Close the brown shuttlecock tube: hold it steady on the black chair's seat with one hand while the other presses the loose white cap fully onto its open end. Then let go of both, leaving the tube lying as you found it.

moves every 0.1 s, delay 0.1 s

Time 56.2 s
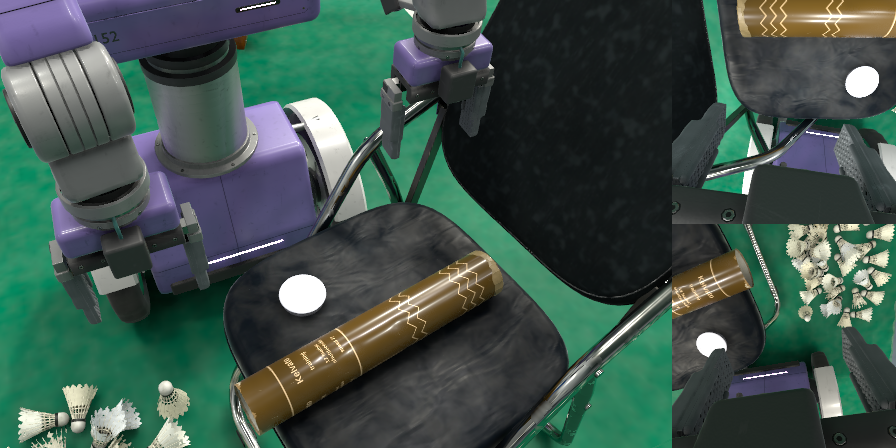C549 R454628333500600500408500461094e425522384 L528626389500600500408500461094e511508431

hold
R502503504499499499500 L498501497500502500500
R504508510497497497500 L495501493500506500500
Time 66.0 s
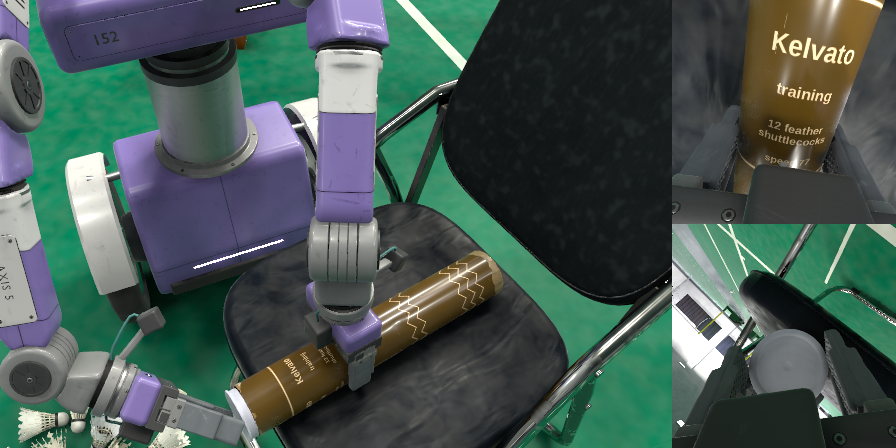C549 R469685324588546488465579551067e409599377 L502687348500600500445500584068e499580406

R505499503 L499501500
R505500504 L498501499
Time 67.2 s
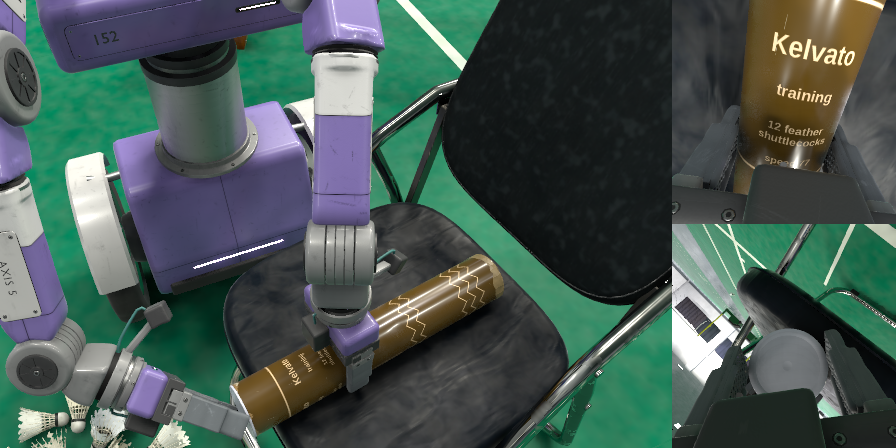C549 R470685325587547487465579550067e409596376 L501687347500600501447500585068e498582406

R509500507502497498500 L493502497498499502500
R507500505 L496502498499498502500
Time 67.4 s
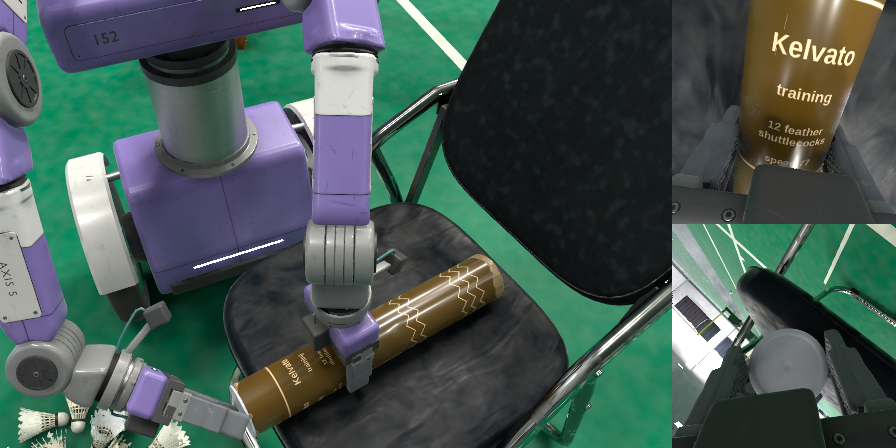C549 R470685325588546488465579551067e409597376 L501687347501600500447500585068e498582406

R506500502501499499500 L498501500499498501500
R504501501 L500501501
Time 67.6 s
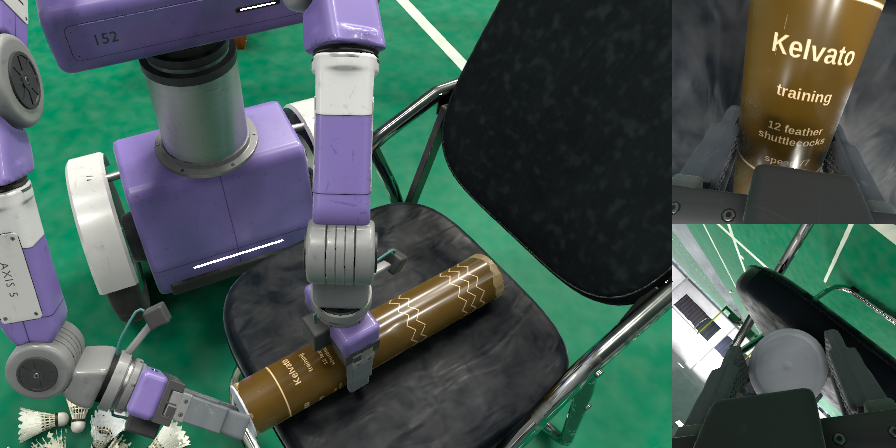C549 R471685325588546489465579551067e409598376 L502687347501600500446500584068e499581406

R502501500501501499500 L500500501
R500501499 L501500501500499501500
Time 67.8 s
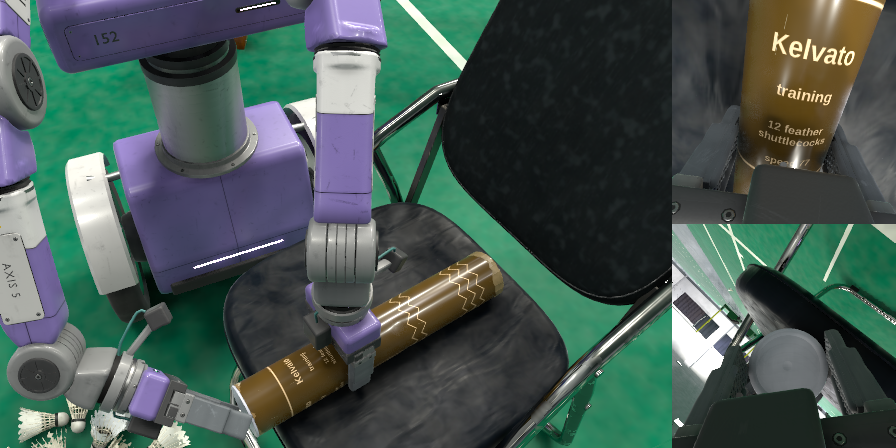C549 R471685325588546489465579550067e410598377 L502687348501600500445500584068e499581406

R500501498 L501500501
hold
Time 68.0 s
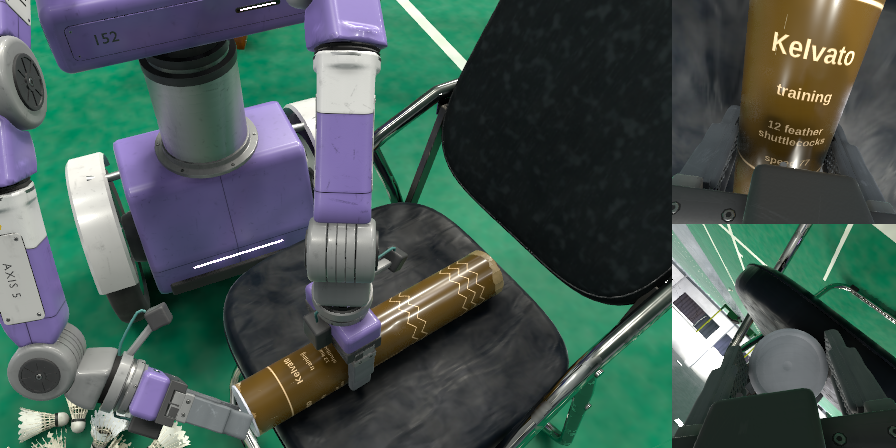C549 R471685325588546490465579550067e410599377 L502687348501600501445500584068e499581406

R499500498
hold
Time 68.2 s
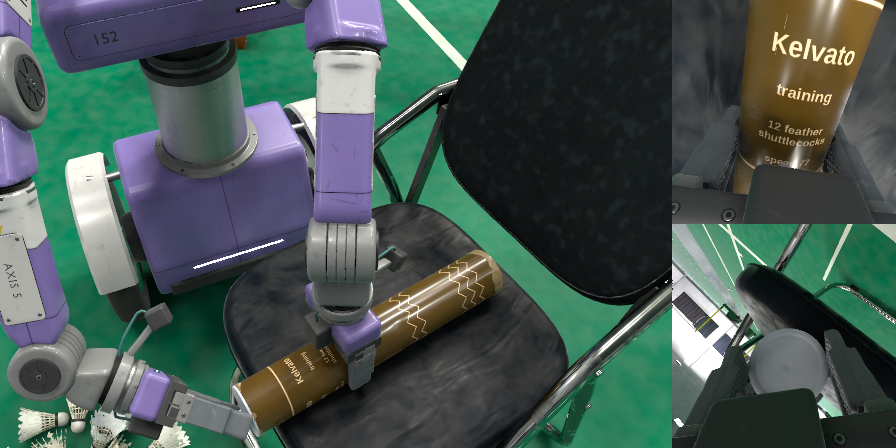C549 R471685325588546490465579550067e410599377 L502687348501600501445500584068e499581406

hold
hold
R500500499500502499515 L500501500499500501514
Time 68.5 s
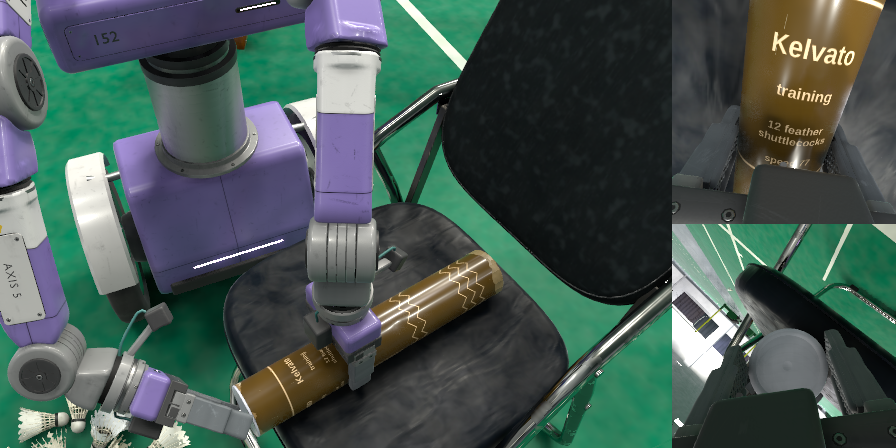C549 R471685325588546490465579550067e410599377 L502687348501600501445500584068e499581406

hold
hold
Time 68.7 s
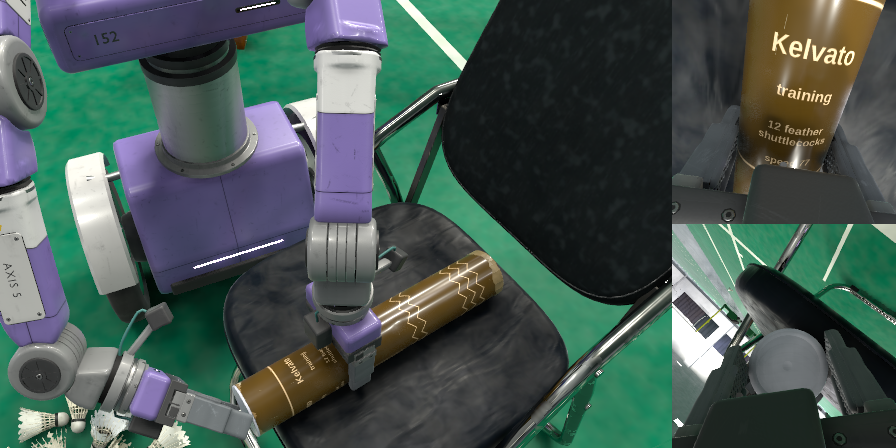C549 R471685325588546489465579550067e410598376 L502687348500600500445500584076e499581406

R500501500501501499500
hold
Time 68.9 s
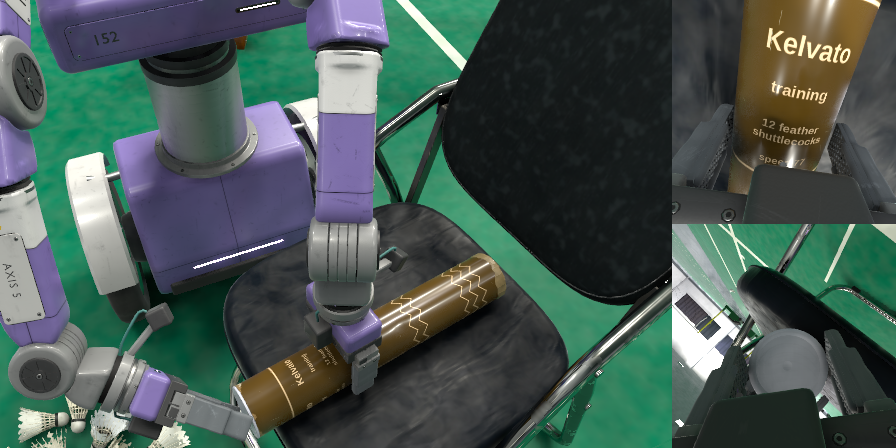C549 R471685325588546488466579551078e410598377 L502687348500600500445500584082e500581406

hold
R498499499500500500512 L499498499
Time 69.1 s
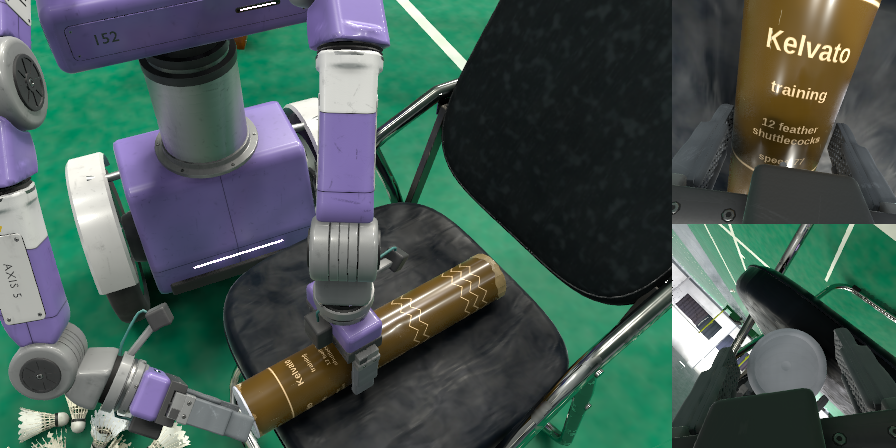C549 R471685325588546488466579551082e410599377 L502687348500600500445500584082e500580406

R491498496 L499489500
R481496493 L500478500500500500512
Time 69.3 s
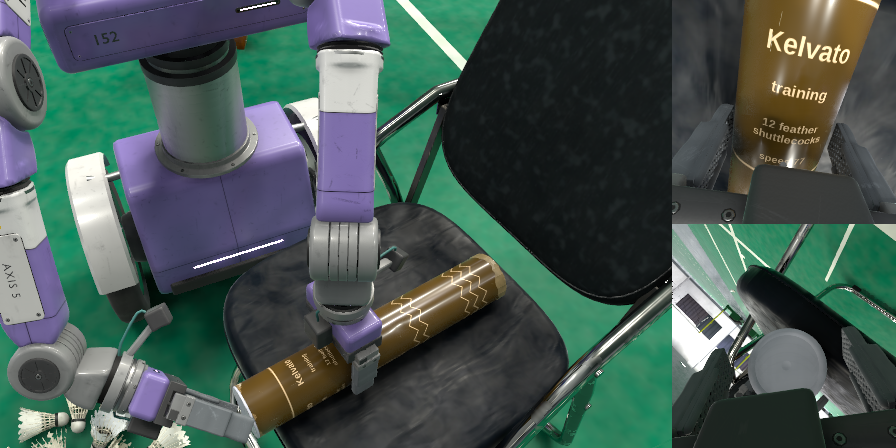C549 R470684324588546488466579551094e409599377 L502685348500600500445500584082e500578406

R471488492 L501464499
R465480492 L500455500
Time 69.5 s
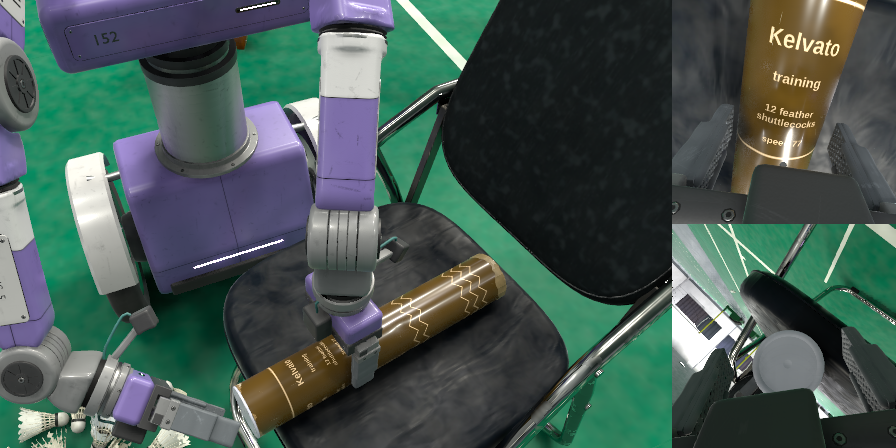C549 R464682323588546488466579551094e406596375 L502678348500600500445500584082e502570405

R464473493 L500450500
R468470497 L500451500
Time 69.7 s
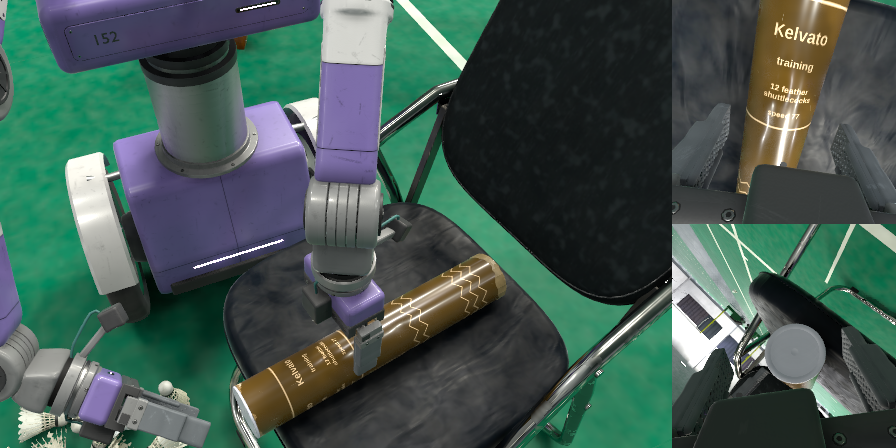C549 R456677321588546488466579551094e401590372 L502667348500600499445501584094e503560405

R474471498 L500458500
R479477499 L500467500
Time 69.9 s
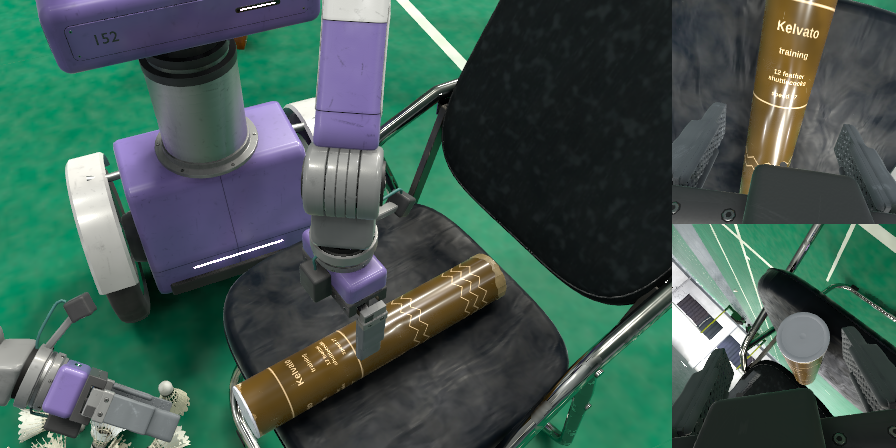C549 R450670320588546488466579551094e398582370 L502658348500600499445501583094e504551406

R485485499 L500477500
R490490499 L500485501
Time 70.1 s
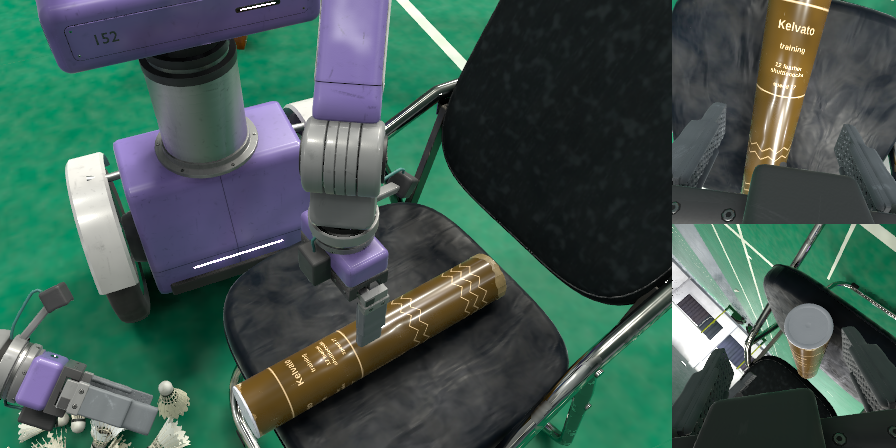C549 R446667320588546488466579551094e396578369 L502652348500600499445500584094e504547407

R496495500 L500493500
hold
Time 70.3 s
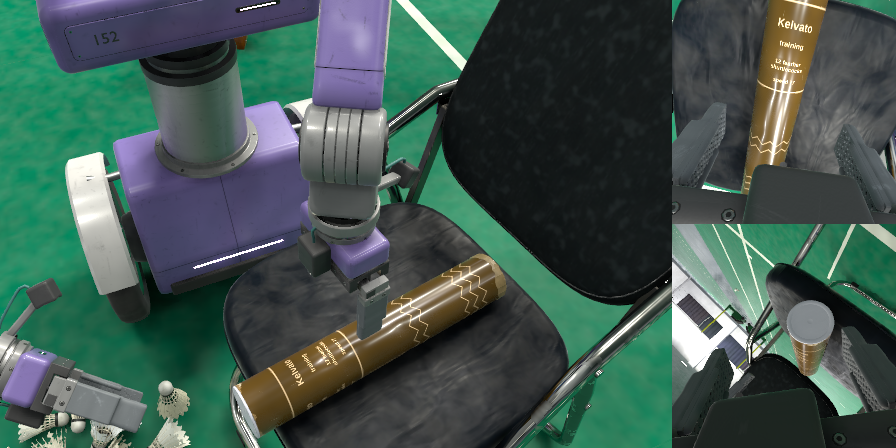C549 R445665320588546488466579551094e396576369 L502650348500600500445500584094e504546407

R500500500
hold
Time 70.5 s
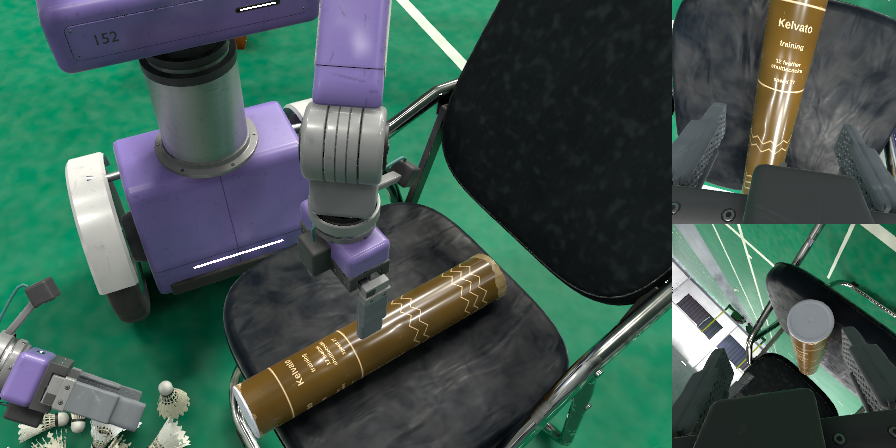C549 R445665320588546488466579551094e396576369 L502650348500600500445500584094e504546407

hold
hold
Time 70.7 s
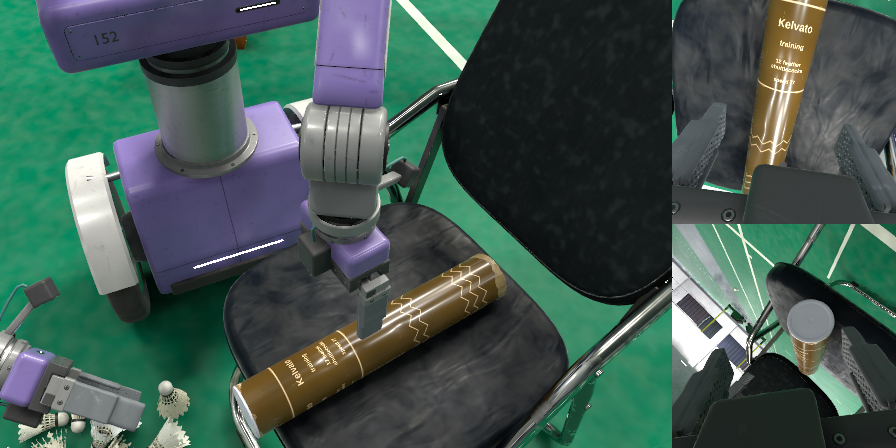C549 R445665320588546488466579551094e396576369 L502650348500600500445500584094e504546407

hold
hold
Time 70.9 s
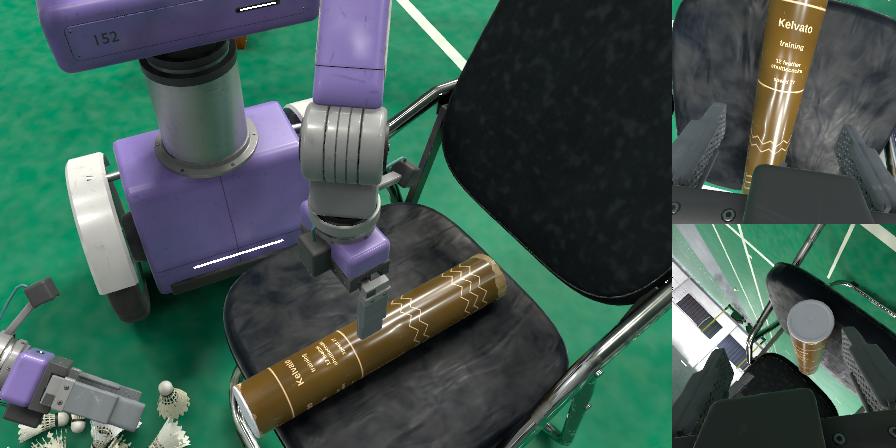C549 R445665320588546488466579551094e396576369 L502650348500600500445500584094e504546407

hold
hold
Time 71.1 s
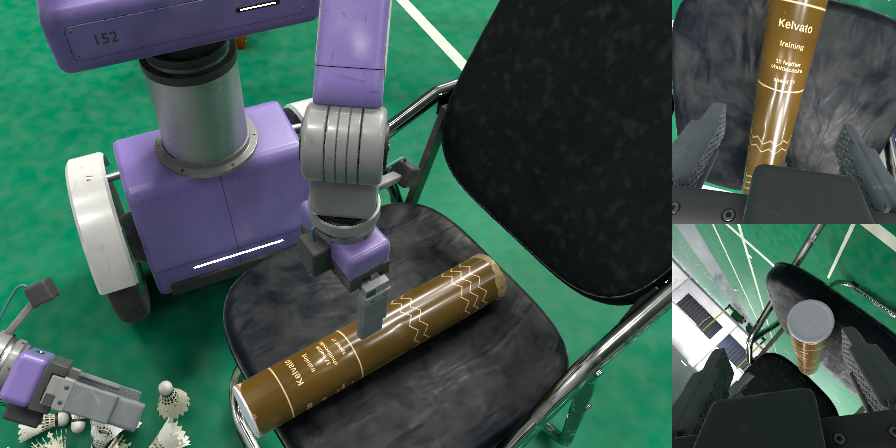C549 R445665320588546488466579551094e396576369 L502650348500600500445500584094e504546407

done
